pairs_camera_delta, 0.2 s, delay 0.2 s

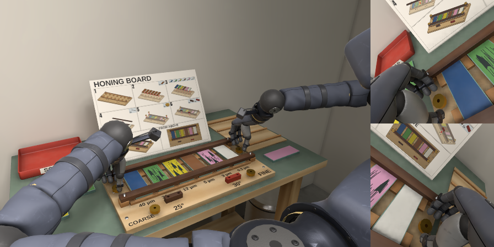R 195 75 954, -1 91 42, -49 -37 79, 34, tips 15 22 125, 21 71 126, 4 72 126, -12 72 121, -28 73 109. L -194 166 750, -1 91 41, 50 36 -79, 34, tips 15 -22 124, 21 -71 125, 4 -71 125, -13 -72 121, -28 -74 109. Base. Camera 496, 1 -91 -41

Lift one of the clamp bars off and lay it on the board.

R: position x=+21 y=+2 z=-50 grip=-1 thumb thumb_x=+0 thumb_y=+0 thumb_z=+0 index index_x=+0 index_y=-1 index_z=+0 middle middle_x=+0 middle_y=+0 middle_z=+0 ring ring_x=+0 ring_y=-1 ring_z=+0 | L: position x=+30 y=-1 z=-45 rotation rx=+0.0 ry=+0.1 rz=+0.0 grip=-1 thumb thumb_x=+0 thumb_y=-1 thumb_z=+0 index index_x=+0 index_y=+0 index_z=+0 middle middle_x=+0 middle_y=+0 middle_z=+0 ring ring_x=+0 ring_y=+0 ring_z=+0 little little_x=+0 little_y=+0 little_z=+0 | base forward=+0 left=+0 turn_left=+0.0
